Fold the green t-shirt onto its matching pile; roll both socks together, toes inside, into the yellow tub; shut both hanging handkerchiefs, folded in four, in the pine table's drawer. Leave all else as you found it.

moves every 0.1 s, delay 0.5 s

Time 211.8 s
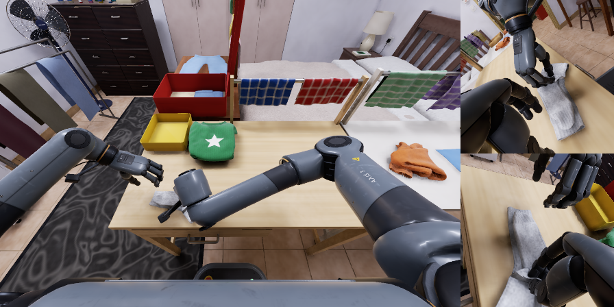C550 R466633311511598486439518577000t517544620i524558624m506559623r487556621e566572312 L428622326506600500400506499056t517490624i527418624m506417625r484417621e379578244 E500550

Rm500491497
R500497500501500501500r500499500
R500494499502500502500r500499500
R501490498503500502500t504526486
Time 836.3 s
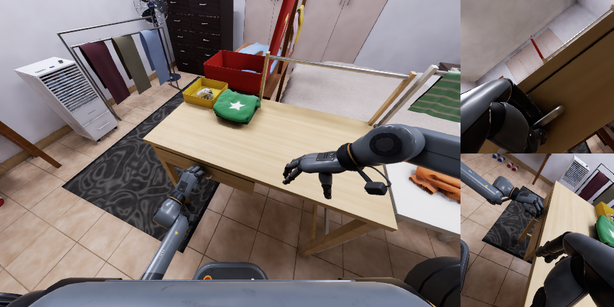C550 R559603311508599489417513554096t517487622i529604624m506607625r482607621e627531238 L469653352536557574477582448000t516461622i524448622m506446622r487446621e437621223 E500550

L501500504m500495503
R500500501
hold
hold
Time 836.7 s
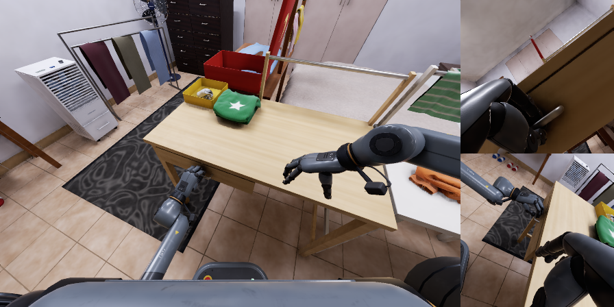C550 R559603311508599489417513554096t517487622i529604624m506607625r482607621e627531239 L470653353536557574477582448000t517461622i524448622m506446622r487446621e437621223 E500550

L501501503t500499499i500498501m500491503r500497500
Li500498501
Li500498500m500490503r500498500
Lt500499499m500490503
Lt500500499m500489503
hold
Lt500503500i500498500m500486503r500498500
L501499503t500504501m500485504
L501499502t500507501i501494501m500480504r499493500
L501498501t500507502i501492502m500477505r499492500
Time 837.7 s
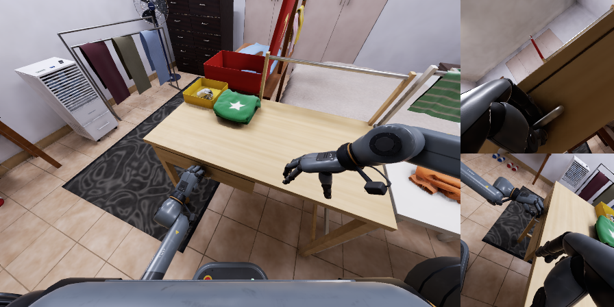C550 R559603311508599489417513554096t517487622i529604624m506607625r482607621e627531239 L470653353536557574477582448000t517462621i524446622m506446622r487443621e437621224 E500550

Lt500508501i501490502m500474505r499491500
L501497502t500506501i501492501m500475504
L501497502t500506501i501493501m500474504r500495500
L502497502m500474503r500496500
L502497501t500504500i500496500m500475503
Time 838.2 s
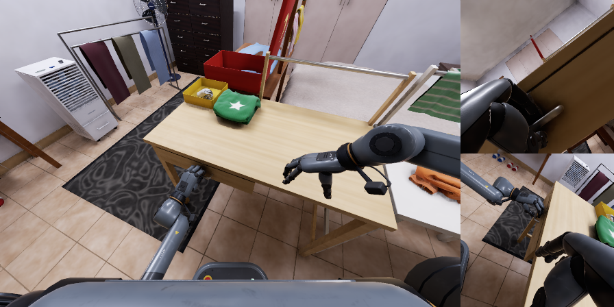C550 R559603311508599489417513554096t517487622i529604624m506607625r482607621e627531239 L469654353535557574477582447007t517466622i524443622m506443621r486440621e437621223 E500550

L501496501
L501495500t500502500i500498500m500480502r500498500
L501494499
L500494497t500502500i500498500r500498500
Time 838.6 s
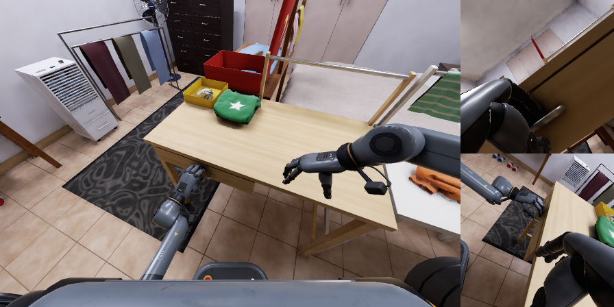C550 R559603311508599489417513554096t517487622i529604624m506607625r482607621e627531239 L469653352535557574477582448026t517475623i525432624m506432623r485431621e437620222 E500550

L498494496m500487502
L497494495t500502500i500498500m500491501r500499500
L497494493m500496501
L496494492t501497500i500501500m500500499r500498500
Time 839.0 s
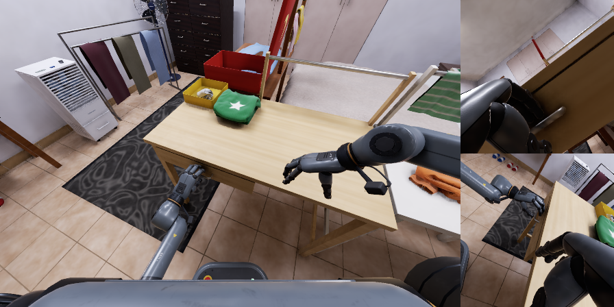C550 R559603311508599489417513554096t517487622i529604624m506607625r482607621e627531239 L468652350535557574477582448036t516478623i526428624m506422624r485428621e436620220 E500550

L496494491t501488498i500506499m500508498
L495493491t502482495i499509498m500510497
L495494491t500506500i500496500m500502499r500499500
L495494491t499516502i501489501m500504500r500496500
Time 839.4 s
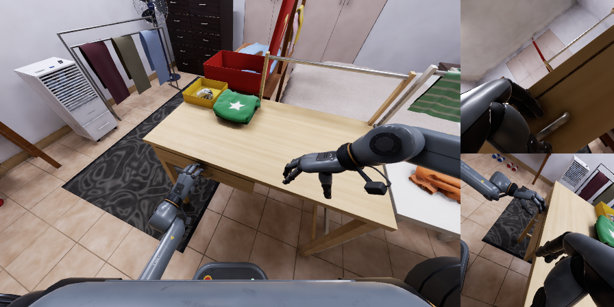C550 R559603311508599489417513554096t517487622i529604624m506607625r482607621e627531238 L467649348536557574477582448045t516480624i526426625m506411626r485426621e434619218 E500550

L495494491
L495494489t500509501i501494501m500502501r500496500
L494494488t500506500i500495500m500497500r500495500
L492494486t500505500
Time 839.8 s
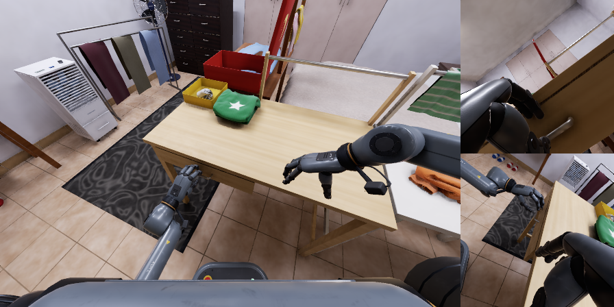C550 R559603311508599489417513554096t517487622i529604624m506607625r482607621e627531238 L466647344536558574477582447029t518470622i526431624m506417624r485424621e432617214 E500550

L492493485t500506500i501495500m500495500r499494500
L492493485t500504500i500497500m500497500r500497500
L492493485t500506500i501494500m500494500r499494500
L491493485t500504500i500496500m500496500r500497500
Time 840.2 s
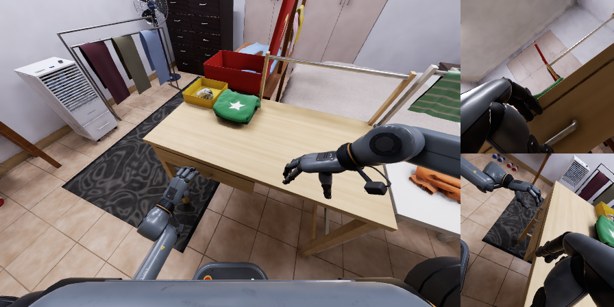C550 R559603311508599489417513554096t517487622i529604624m506607625r482607621e627531238 L464644341536558574477582447047t517484624i526421625m506420624r485421621e430615209 E500550

L491493485t500507500i501493500m500493500r499493500
L492494485t500504500i500496500m500496500r500496500e500491486
L492494486t500507500i501493500m500493500r499493500e501491487
L492495487i500496500m500496500r500496500
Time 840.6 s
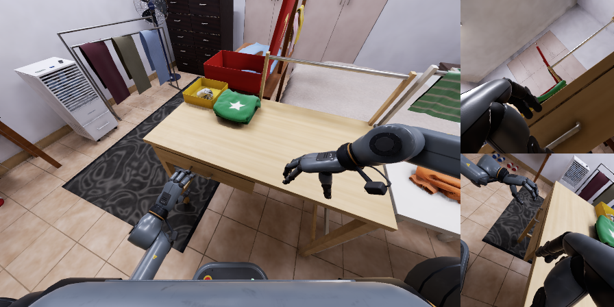C550 R559603311508599489417513554096t517487622i529604624m506607625r482607621e627531238 L460641334536558574476582447060t517491624i527415625m506415625r484414621e428611203 E500550

L494495488t500507500i501493500m500493500r499493500
L495496489i500496500m500496500r500496500
L495497491t500506499i501494500m500493500r499494500
L496497494r500495500
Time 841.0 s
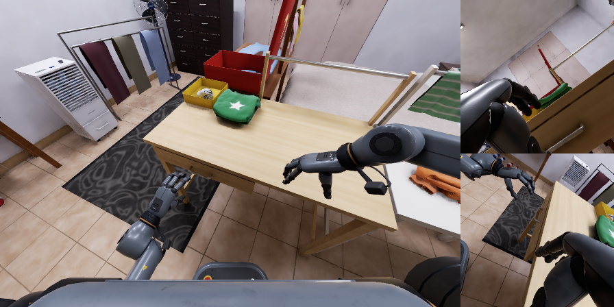C550 R559603311508599489417513554096t517487622i529604624m506607625r482607621e627531238 L456638327536558574476582447073t517498624i528408625m506408625r483408621e427607197 E500550

L497498496t501506499i501495499m500493500r499494500
L498499498m500496500
L499500499
Lr500499500
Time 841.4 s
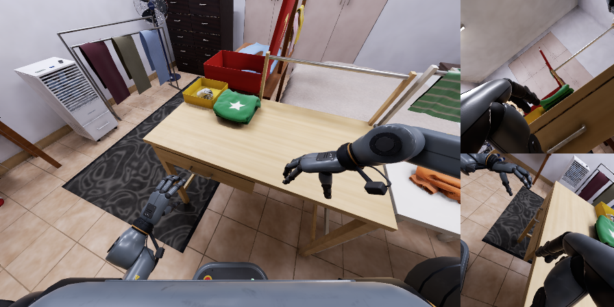C550 R559603311508599489417513554096t517487622i529604624m506607625r482607621e627531238 L453636321536558574477582447089t516506624i528400625m506401625r483401621e427603192 E500550

hold
hold
hold
hold
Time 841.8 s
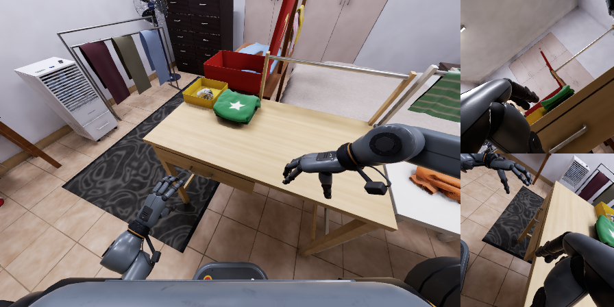C550 R559603311508599489417513554096t517487622i529604624m506607625r482607621e627531238 L452635319536557574476582448096t517512622i529394624m506394625r482394621e426601190 E500550

hold
hold
hold
hold
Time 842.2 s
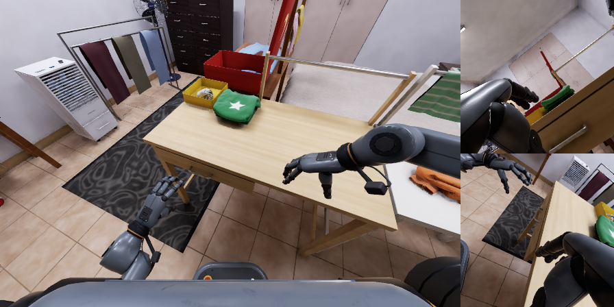C550 R559603311508599489417513554096t517487622i529604624m506607625r482607621e627531238 L452635319536557574476582448096t517513621i529394624m506393625r482393621e426601190 E500550

hold
hold
hold
hold
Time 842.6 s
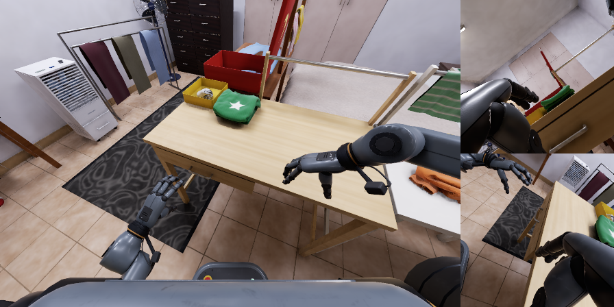C550 R559603311508599489417513554096t517487622i529604624m506607625r482607621e627531238 L452635319536557574476582448096t517513621i529394624m506393625r482393621e426601190 E500550

done
